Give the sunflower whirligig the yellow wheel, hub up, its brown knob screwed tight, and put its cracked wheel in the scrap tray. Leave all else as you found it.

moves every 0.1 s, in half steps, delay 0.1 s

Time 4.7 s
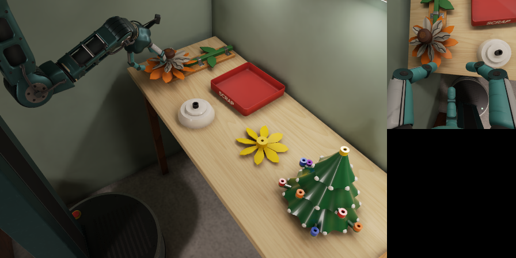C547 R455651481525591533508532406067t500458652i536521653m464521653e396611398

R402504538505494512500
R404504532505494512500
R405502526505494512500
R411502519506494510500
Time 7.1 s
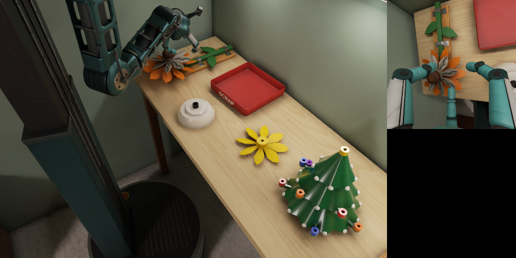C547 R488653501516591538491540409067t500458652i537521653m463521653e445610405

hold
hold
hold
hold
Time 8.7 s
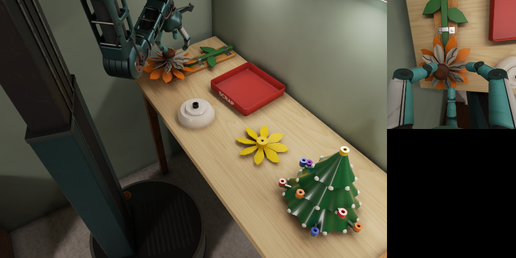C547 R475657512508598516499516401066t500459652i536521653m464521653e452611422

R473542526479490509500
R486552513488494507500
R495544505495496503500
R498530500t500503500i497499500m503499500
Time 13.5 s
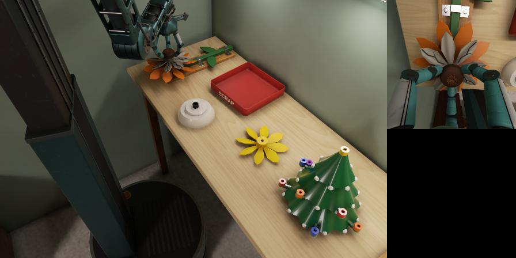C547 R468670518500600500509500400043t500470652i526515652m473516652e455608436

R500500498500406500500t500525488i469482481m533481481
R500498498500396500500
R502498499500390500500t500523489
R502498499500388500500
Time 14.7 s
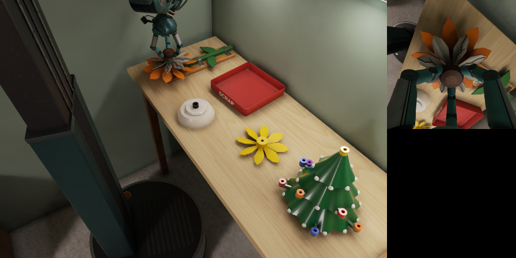C547 R468670518500600500584500554040t500472651i524514651m474515651e466591467

hold
hold
R503498503498502500500t500513495i482490492m519489492
R503498503500508500500t500501500i498499500m502499500
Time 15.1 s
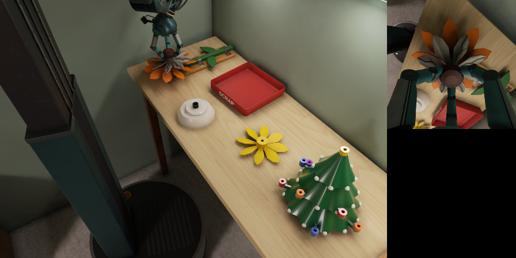C547 R468670518500600500584500554041t500472651i524514651m474515651e466590468

R503498503500524498500t500499500i501500500m499500500
R503498503500546498500t500499500i501501500
R504500501500574500500t500499499i502501499m499501499
R502500500502598500500t500499500i502501500m499501500
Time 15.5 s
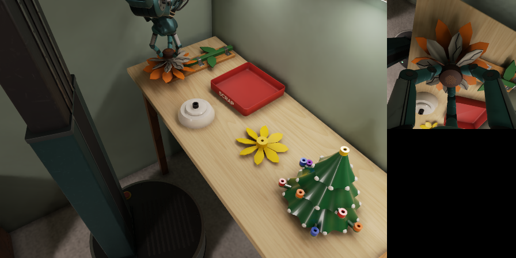C547 R468670519501600500597499523046t500468652i526515652m472516652e466595462

R500498498500608500500t500499499i502501500
R500498498500610500500m499500500
R499500498502610500500
R499500498502610500500t500500501i499500501m499500500
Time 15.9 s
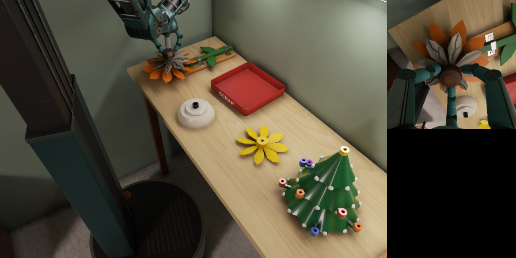C547 R469670518500600500583500444049t500467651i527516652m470517652e461604447

R498500500500610500500t500501502i498499501
R498500500500602500500
R498500500502562500500t500504500i498499500
R500500500502512500500t500503499i496498499m504498499
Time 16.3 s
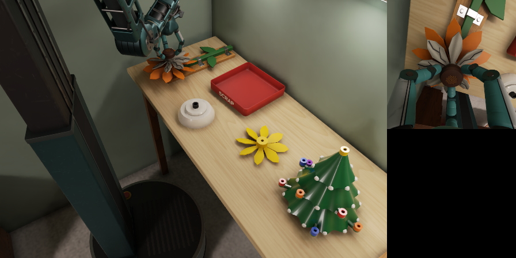C547 R468670518500600500529500404048t500468653i527515653m470518652e456608438

R500502500500460500500t500507497i489494496m510494497
R500502500498420500500t500511496i483490493m516491495
R500500500500404500500t500511496i484491493m515491495
R500498500500402500500m514492495
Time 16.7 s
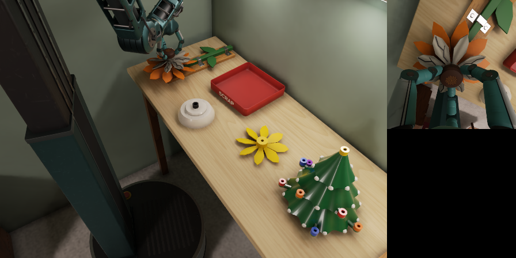C547 R468670518500600500563499422042t500471651i524514652m473516651e459606441

R500498500500400500500
R500498500500400500500
R500498500500402500500i486491494
R502498500498402500500t500508498i490493496m510494497
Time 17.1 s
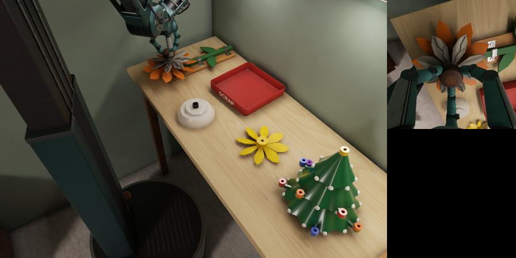C547 R468670518501600501599500486042t500471651i524514652m473516651e464601453

R502498500498402500500t500503499i496498499m503498499
R502498500500408500500t500499500i501500500m499500500
R502498500500444500500t500499500i501501500
R504498501498492500500t500499500i502501500m499501500
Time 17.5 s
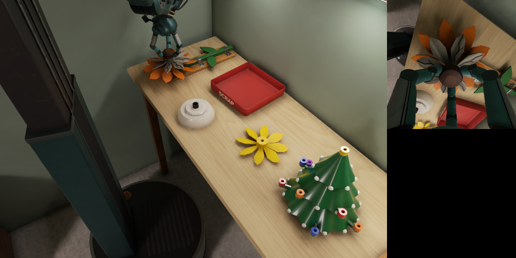C547 R468670518500600500584500554045t500469652i525514652m471516652e466591467

R502500500498546500500t500499500i502501500m498501500
R502500500500588498500t500499500i502501500
R502500499502608499500t500499499
R500500498502610500500m500500499
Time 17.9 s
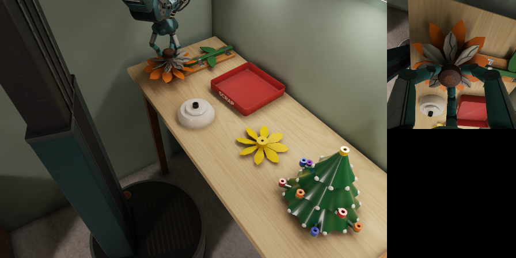C547 R469670519501600500600499502049t500466652i527516652m470517652e465598458

R499500498500610500500m501499500
R499500498500610500500i502501500
R498500500502610500500i503502500
R500500500502608500500t500500501i498499500
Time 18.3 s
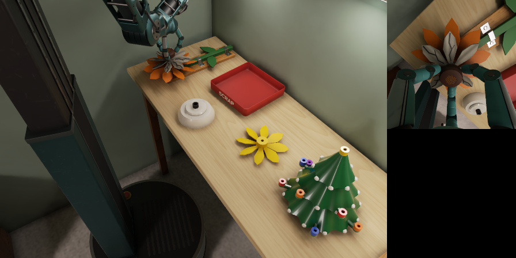C547 R469670518501600499576499435050t500466651i528516652m470517652e461604447

R498500500502606500500t500502501m499500500
R498500500500598500500i496498500
R498500501502564500500t500504500i501500500
R498500501502520500500t500499500i499499500m501500500
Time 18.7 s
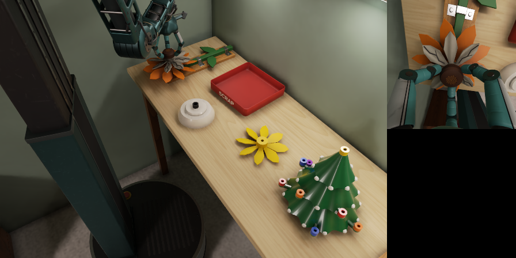C547 R468670518500600500508500400049t500469652i527516652m469518652e455608436

R500500500500470500500t500503499i494496498m506496499
R500500498498428500500t500507497i487493495m512493496
R500500500498406500500t500512496i483490493m516491494
R500500502500396500500
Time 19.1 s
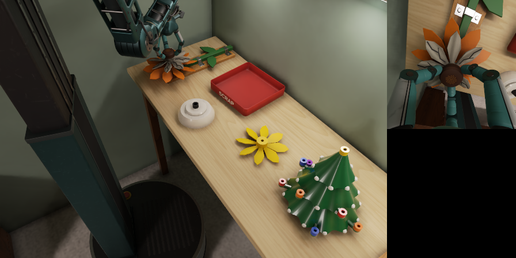C547 R468670518500600499541499409044t500470651i525515652m473516651e457607438

R500498502500390500500
R500498502500388502500
R500498502500390502500
R501498502500390502500
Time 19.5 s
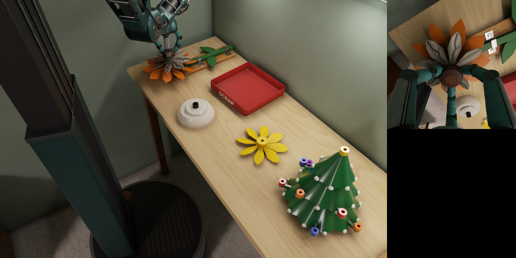C547 R468670518501600500597499477042t500471651i525514652m473515651e464601453

R501498502500390500500
R501498502498390500500
R500496500498414500500
R500496500498458500500
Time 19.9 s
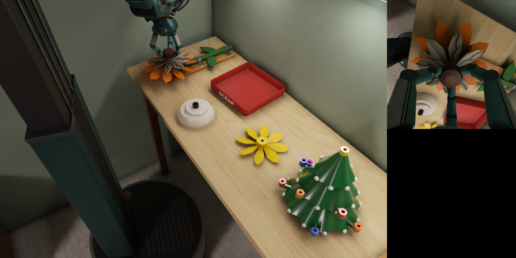C547 R468670518500600501586500551042t500470651i524514652m473515651e466591467

hold
hold
hold
hold
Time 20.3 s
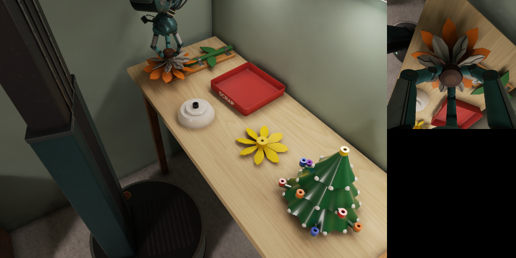C547 R468670518500600500584500555042t500470651i524514652m473515651e466590468

R502498500
R504496501
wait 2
R502496500500502500500t500505498i493496497m506496498
R502496500500506500500t500501500i499500500m500500501
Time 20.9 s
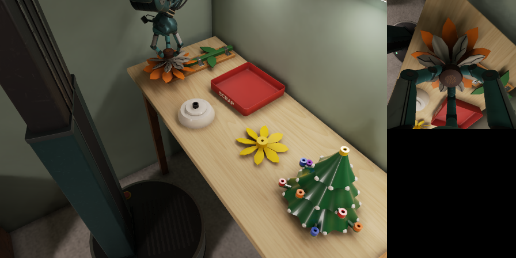C547 R468670518500600500584500555042t500470651i524514652m473515651e466590468

R502496500500524500500t500499500i501500500m499500500
R502498500500546498500t500499500i501501500m499501500
R502500499500574498500t500499499i502501500m499501499
R500500498500598500500t500499499i502501500m498501499
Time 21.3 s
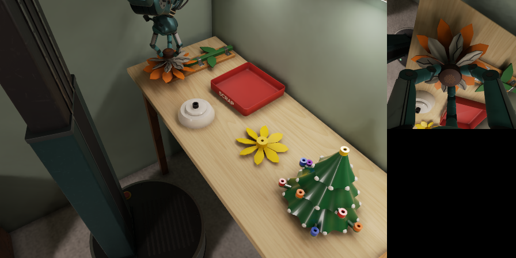C547 R469670519501600500595499532047t500466652i525515652m471517652e466595462

R500502498502608500500i502501500
R500502498500610500500
R499500498500610500500m501500500
R497500497502610500500t500497501i499499500m500500501
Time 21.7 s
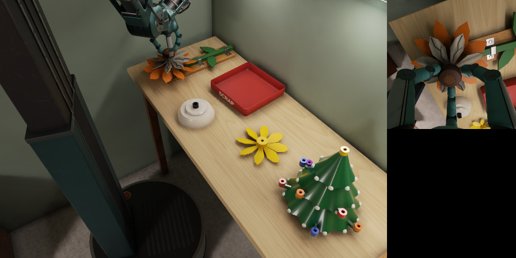C547 R469670519501600499588499453050t500466651i527516652m470518651e462604447

R499502498502610500500t500500501i497498500m502499501
R500500500502602500500t500506499i491495497m508495498
R498500501502562500500t500513496i485492494m514492495
R498500501500512500500i486492494m515491495
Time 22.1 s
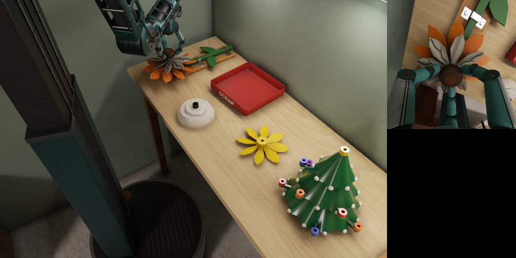C547 R469670518500600500531500405045t500468651i525514651m471517652e456608438

R500500502500460500500i486492494m514492495
R500498502500420500500
R500498502500404500500
R498498501500400500500
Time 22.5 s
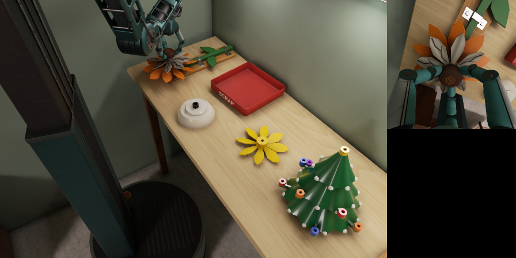C547 R469670518501600500563500422043t500470651i523514651m473516651e460606443

R498498501500400500500
R500498502500402502500
R500498500498402501500
R500498500498402500500t500506498i491495496m509495497
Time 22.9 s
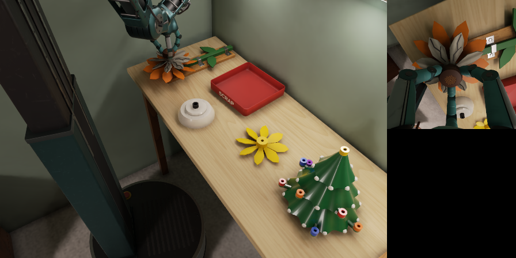C547 R469670518500600500597500477043t500469651i523513651m473516651e464601453

R500498500500402500500t500502499i497498499m503498499
R500498498500408500500t500499500i501500500m499500500
R500498498500444500500i501501500m499501500
R500498498500490500500t500499500i501501500m498501500
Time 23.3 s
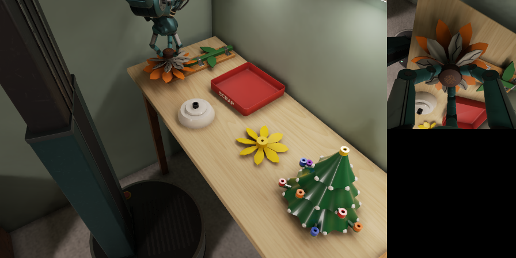C547 R468670518500600500585500552045t500467651i525514651m472516651e466591467

R500498500500546500500
R502500500500590500500
R502500499500608500500m501500500
R500500498500610500500
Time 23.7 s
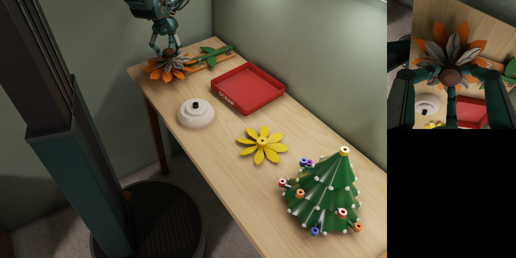C547 R469670518501600500599499512048t500466651i525515651m471517651e465598458

R498500500502610500500
R498500500502610500500
R498500500502610500500t500501500
R500500500500610500500t500500501i500500501m499501501
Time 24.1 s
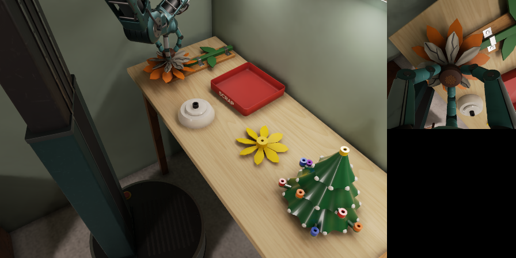C547 R469670518500600500582500443048t500466651i526515651m471517652e461604447

R498500500500606500500t500502502i502501501
R498500500502598499500
R498500501502564499500t500504500
R498500501500522500500t500503499i495497499m505497499
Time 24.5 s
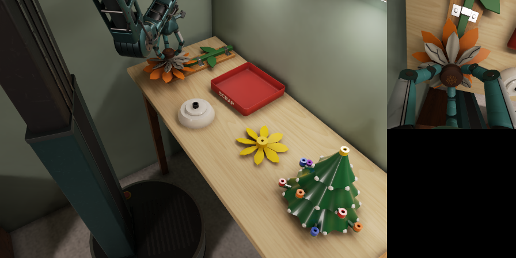C547 R469670518500600500512500401049t500468653i527516652m469518653e455608436

R500500500500470500500t500508497i488493496m512493496
R500500498500424500500t500511496i482489493m517490494
R500500500500400500500t500511496m516491494
R500498500500394500500
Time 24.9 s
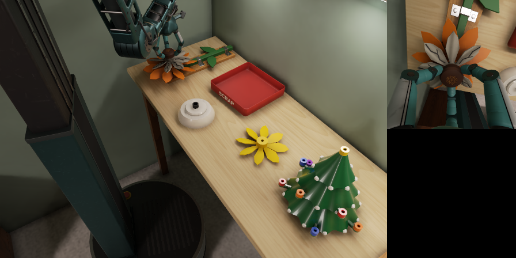C547 R468670518501600500542500409042t500471652i525514652m473516652e458607440

R502498500498390501500
R502498500498388501500
R502498500500390500500
R502496500500390500500
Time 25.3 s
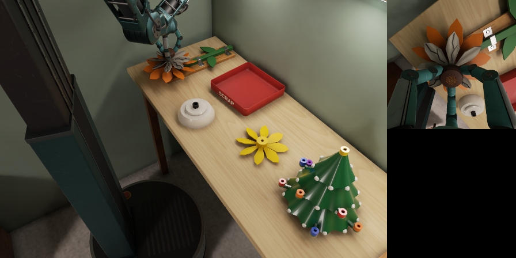C547 R468670518501600500595500470042t500471651i524514652m473516652e464601453

R504496501498390500500
R504498501498390500500
R504496501498418500500
R504496501498462500500
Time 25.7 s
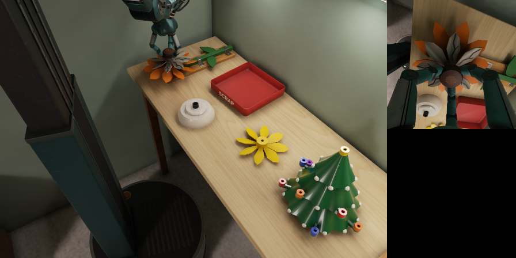C547 R468670518500600501588500547042t500471651i524514652m473516652e466591467

hold
Rt500511496i486491494m514490494
Rt500510496i487491494m513491494
Rt500505499i493496498m506495498
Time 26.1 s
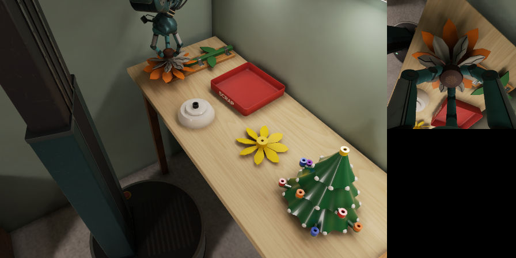C547 R468670518499600500583501555042t500471651i524514652m473516652e466590468

R506496501499504498500t500499500i499500500m500500501
R506496501499518498500i501500500m499500500
R506498501500536498500t500499500i501501500m499501500
R504500499500564498500t500499499i502501499m498501499
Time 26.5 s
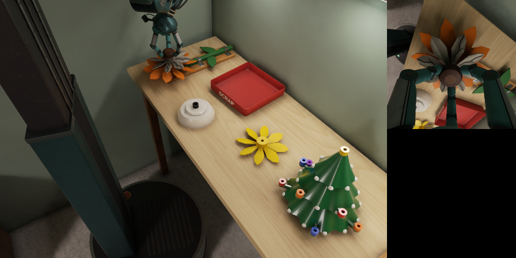C547 R468670519500600500588500547046t500468652i525515652m472516653e466591467

R502500499500590500500t500498499i503502499m497502499
R500500498500606500500i502501500m498501500
R500500498500610500500m499500500
R499500498500610500500m501500500
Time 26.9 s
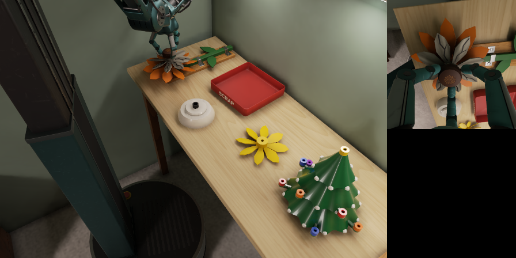C547 R469670518501600500595499470051t500466651i528516652m469518652e464601452

R499500498502610500500t500498501m499500500
R499500498502610500500t500502501i497498500m503498500
R498500500500610500500t500503501m503498501
R498500501500580500500
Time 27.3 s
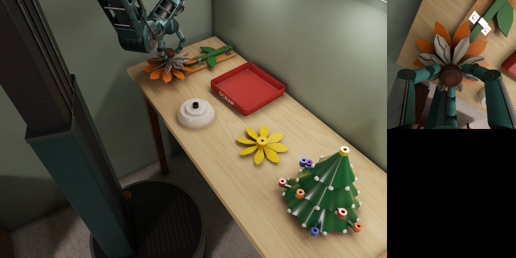C547 R469669518500600499542499409048t500467652i526515652m471517652e458607439

Rt500504500i501500500m501500500
R500502500500480500500t500502499i495497498m504497498
R500502500500434500500t500506498i489494496m511494496
R500500500500408500500t500511496i483490493m516491494
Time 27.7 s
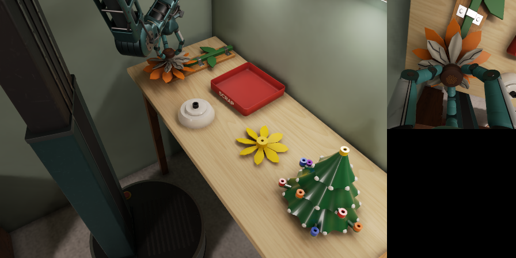C547 R469670518500600500542500409045t500470652i526515652m472516652e457607439

R500498502500402500500t500511496
R500498500500400500500
R502498500500400500500
R502498500500402500500
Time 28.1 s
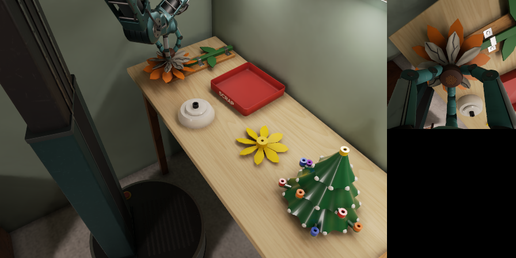C547 R468670518501600500595499470042t500471651i524514652m473515652e463602451

R502498500500402500500i486492495m513492495
R502498500498402500500t500505499i493496498m507496498
R504498501498402500500t500499500i500500501m500500501
R504498501498428500500i501500500m499501500
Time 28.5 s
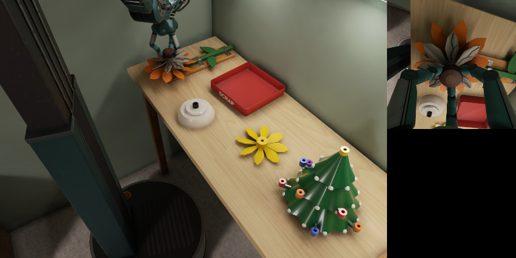C547 R468670518500600501591500542043t500470652i525514652m473516652e466593465

Rt500499500i502501500m499501500
R502498499500524500500t500499499i502501499m498501499
R502498499500574500500t500499499i503502499m498501499
R502500499500602500500i502501500
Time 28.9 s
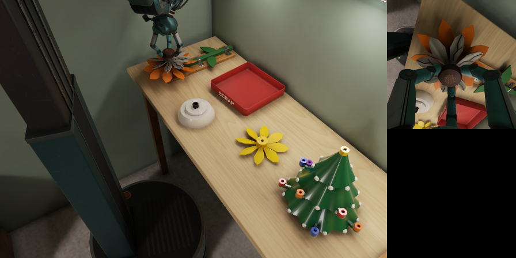C547 R468669519500600500595500531049t500467652i527515652m471517652e466594463

R500500498500610500500
R500500498500612500500
R500500500500610500500m501500500
R498502500500610500500
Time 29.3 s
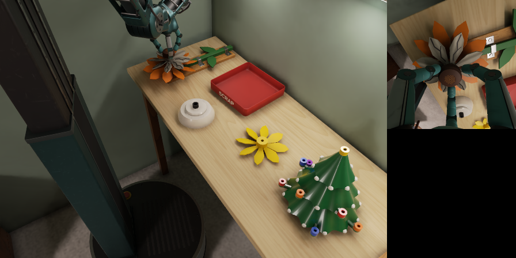C547 R469669518500600500587500450050t500466651i528516652m470518651e462603448

R499502498500610500500t500498501m499501501
R499500498502608499500t500502501i497498500
R498500500502602499500
R498500501502580500500t500504500
